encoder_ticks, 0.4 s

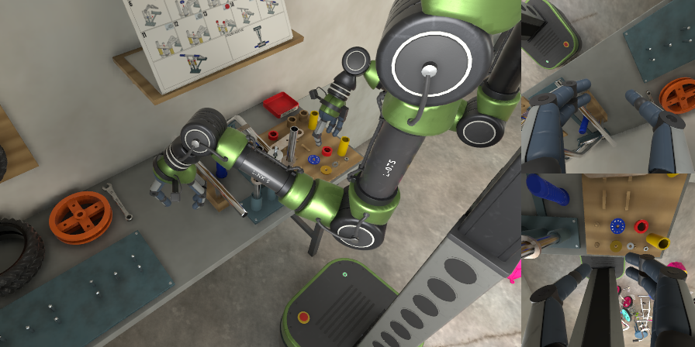R joints -16 -12 116 39 -92 108, 365 -68 173, 0 0 -100, 5 -100 0, 49, tips 0 -33 145, 12 32 147, -12 33 147. L joints 25 -6 121 -16 -77 -157, 421 413 234, 0 0 -100, 64 77 0, 49, tips 0 34 146, 12 -32 147, -12 -32 146. Torso joints 795. Base. Camera -62 656 960, 44 -46 -77, -69 -72 4
1869,1909,3363,2491,999,3279,49,0,-33,145,12,32,147,-12,33,147,2335,1975,3419,1868,1170,263,49,0,34,146,12,-32,147,-12,-32,146,795,0,0,2048

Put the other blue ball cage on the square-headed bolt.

1923,1991,3139,2500,929,2975,49,0,-33,145,12,32,147,-12,33,147,2336,1975,3420,1868,1170,263,49,0,34,146,12,-33,147,-12,-33,146,795,0,0,2048
